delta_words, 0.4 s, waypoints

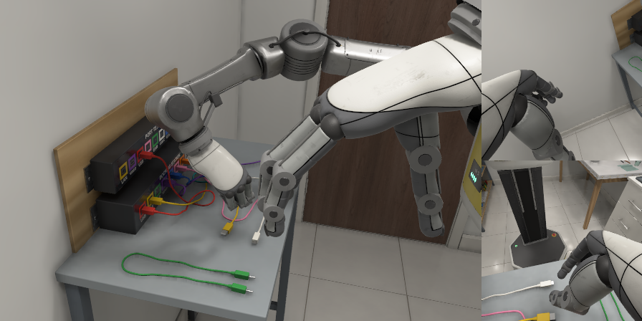R 11 462 740, 18 87 46, 68 23 -70, 11, tips 15 31 134, 16 70 135, 7 47 80, -11 43 71. L 97 189 286, 0 100 0, 100 0 -9, 104, tips 9 10 133, 25 -112 135, 6 -113 135, -11 -113 131. Base. Camera 585, 2 46 89, 100 -4 0

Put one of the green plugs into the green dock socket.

R right 8 down 21 near 40 tipnear 7 cw 25 tipright 4 close 1t500500500i500500500m500500500r500500500 L right 0 B500500500
